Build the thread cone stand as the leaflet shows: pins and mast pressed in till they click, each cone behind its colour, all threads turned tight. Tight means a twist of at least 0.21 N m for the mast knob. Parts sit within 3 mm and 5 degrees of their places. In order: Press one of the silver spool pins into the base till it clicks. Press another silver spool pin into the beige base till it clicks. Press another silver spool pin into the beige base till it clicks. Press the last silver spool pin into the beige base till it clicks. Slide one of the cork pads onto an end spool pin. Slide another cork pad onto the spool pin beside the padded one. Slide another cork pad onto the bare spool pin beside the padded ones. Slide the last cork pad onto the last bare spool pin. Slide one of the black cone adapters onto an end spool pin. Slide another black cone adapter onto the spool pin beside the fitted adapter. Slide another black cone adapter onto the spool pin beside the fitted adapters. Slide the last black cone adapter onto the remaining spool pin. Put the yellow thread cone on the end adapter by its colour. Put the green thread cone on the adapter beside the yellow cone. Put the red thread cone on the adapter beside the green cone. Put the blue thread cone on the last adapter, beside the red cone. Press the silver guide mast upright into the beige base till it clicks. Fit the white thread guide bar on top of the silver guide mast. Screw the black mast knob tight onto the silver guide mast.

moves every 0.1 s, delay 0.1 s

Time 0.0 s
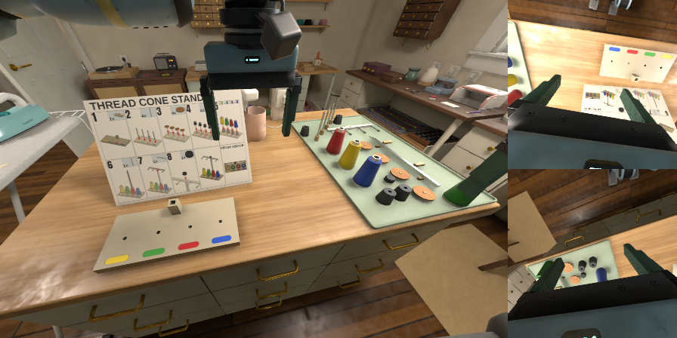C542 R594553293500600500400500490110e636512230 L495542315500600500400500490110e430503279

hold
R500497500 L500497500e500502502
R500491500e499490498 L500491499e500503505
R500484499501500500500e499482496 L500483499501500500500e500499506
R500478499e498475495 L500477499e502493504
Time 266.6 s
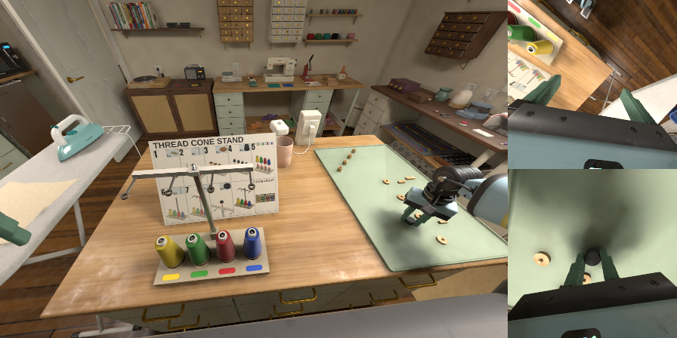C542 R638641332500600500423500563028e637564258 L392570273500600500414500448110e352546216

R495467500500499500500
R486459499500496500500
R476457498500494500500
R469458498500492500500
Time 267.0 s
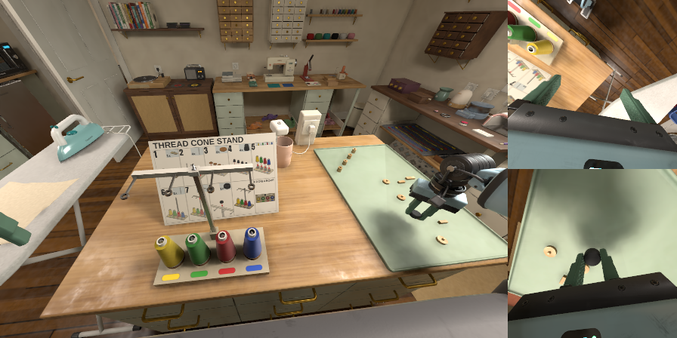C542 R635628332500600500421500561028e638560256 L392570273500600500414500448110e351546216

R462463498500490500500
R457469497499489500500
R454473497499488500500e497496509
R452476497500488500500
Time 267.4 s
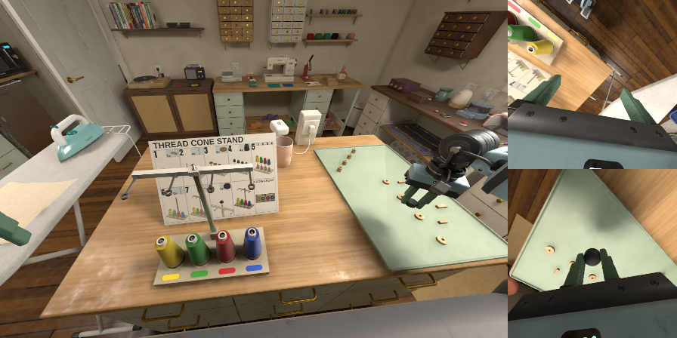C542 R619611331501600501413500549028e639557256 L392570273500600500414500448110e352545216

R452477497500488501500
R452479497499488501500
R451478497500488500500
R451478497500488500500
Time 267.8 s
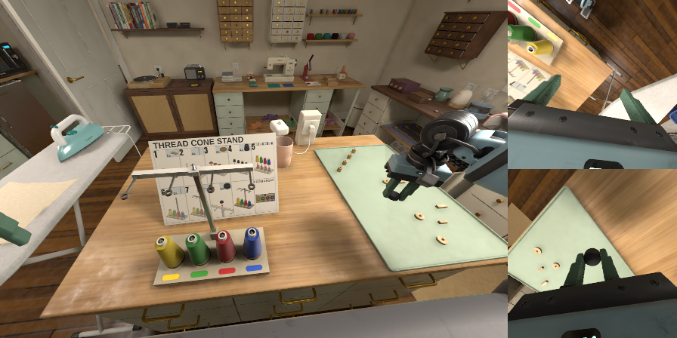C542 R598601329500600500405500532028e636557263 L392570273500600500414500448110e352546216

R452478497500487500500
R452479497499487500500
R451479497499488501500e478491531
R451478497500488501500e478480529
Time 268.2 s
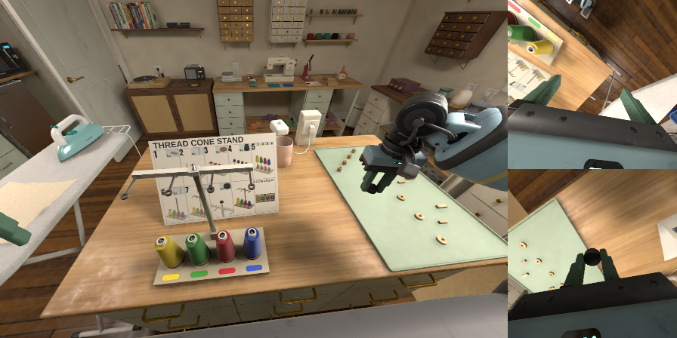C542 R576591328501600500401501513028e628558276 L392570273500600500414500448110e352545216

R451478497500487500500e477473528
R451479496500487500500e474470527
R452478497500488500500e471472525
R452478497500488501500e468472523
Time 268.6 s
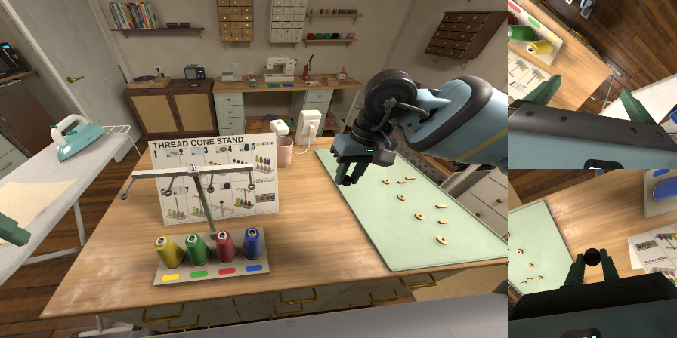C542 R554582326501600500400501494028e617547288 L392570272500600500414499448110e352545216

R451479497500488501500e465474522
R451479497500488500500e462473520
R451478497500487500500e460472517
R451478497500487500500e458477515
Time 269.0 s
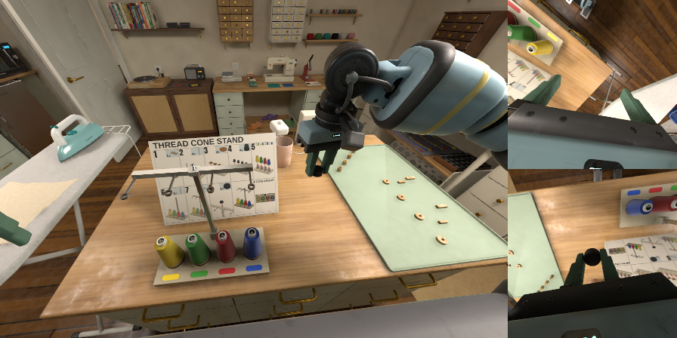C542 R532572325501600500403501475028e602535298 L392570273500600500414499448110e351545216

R451479496500488501500e457482513
R451478496500488501500e455476508
R452478497500488500500e455477505
R452478497500488500500e453481503
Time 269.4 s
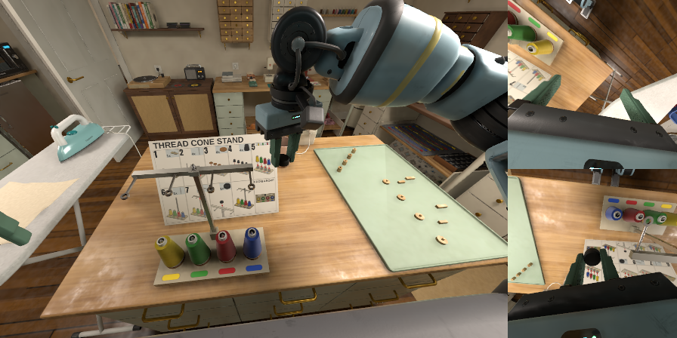C542 R510562323500600500410500457028e582524304 L392570273500600500414500448110e351545216

R451479497500487500500
R451478496500487501500e451482496
R451480496500488500500e450481491
R451480497500488500500e448484488
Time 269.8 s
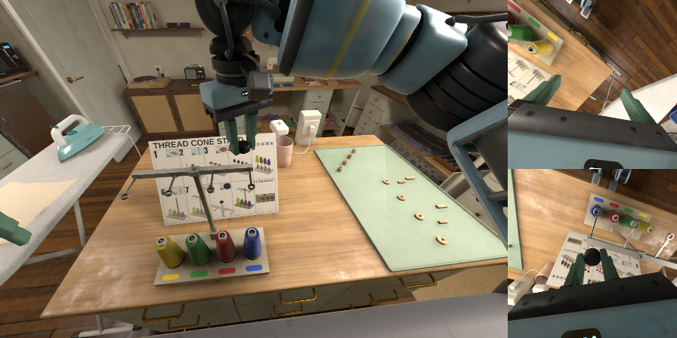C542 R489552322500600500420500440028e561516304 L392570273500600500414500448110e352545216

R451484496500487501500
R454498497500488501500
R460510497500490500500
R475519498500494500500
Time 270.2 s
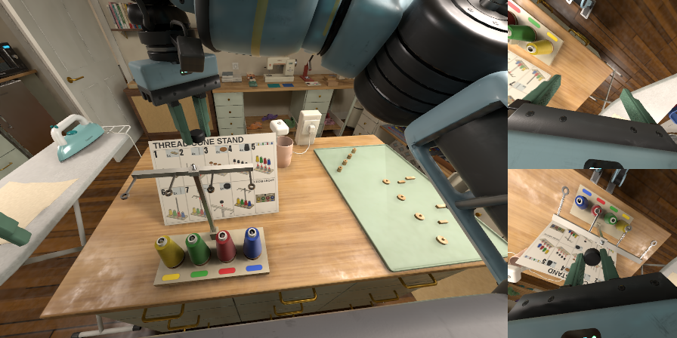C542 R467546320500600500432500426028e538513299 L392570273500600500414500448110e352545216

R490519500
R499512501
hold
hold
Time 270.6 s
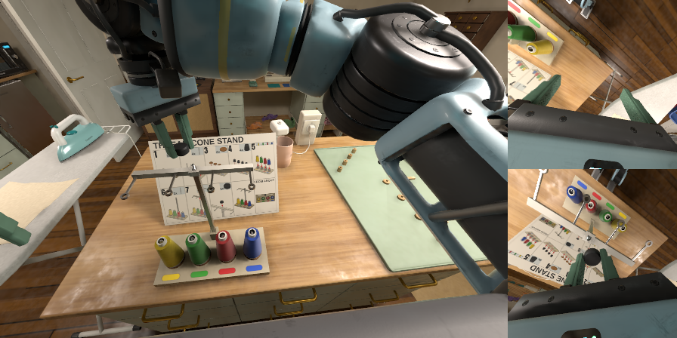C542 R460553320500600500436500423028e532517298 L392570273500600500414500448110e352545216

hold
hold
hold
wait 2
R505502496
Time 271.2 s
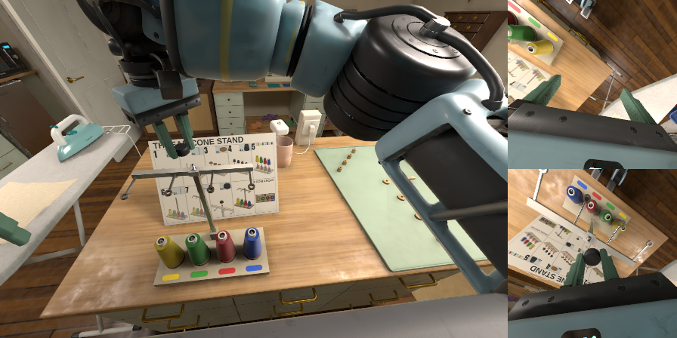C542 R461554320500600500436500423028e532517299 L392570273500600500414500448110e351545216

R509505493
R511506493
R511506494
R507507496500499500500
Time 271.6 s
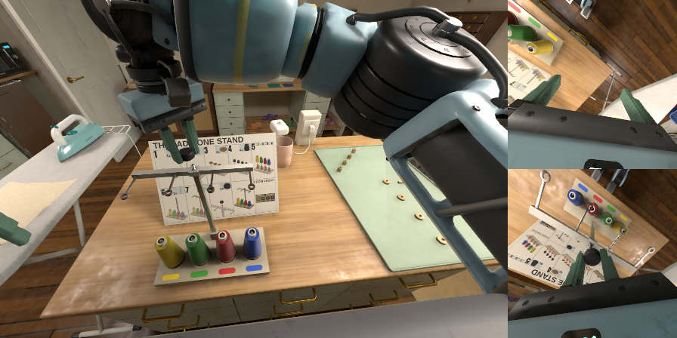C542 R464555318500600500436500423028e537517300 L392570273500600500414500448110e351546216

R502509498
R499510500
R499509500
R500507500
